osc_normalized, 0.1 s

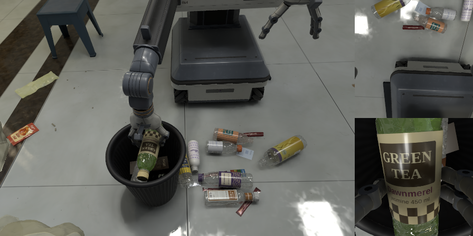R 703 -295 284, 3 0 -100, -13 -99 0, 55, tips 0 -37 145, 12 35 146, -12 35 146. L 520 133 555, 0 0 -100, 0 -100 0, 126, tips 0 75 145, 12 -74 147, -12 -74 147. Camera 1157 -175 919, -66 -3 -75, 0 100 -5

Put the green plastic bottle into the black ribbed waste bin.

[0.003, 0.004, -0.053, 0.000, 0.000, 0.000, 0.37, 0.000, 0.000, 0.000, 0.000, 0.000, 0.000, 0.000, 0.000, 0.000, 0.000, 0.000, 0.000, 0.000, 0.000, 0.000, -1.00, 0.000, 0.000, 0.000, 0.000, 0.000, 0.000, 0.000, 0.000, 0.000]
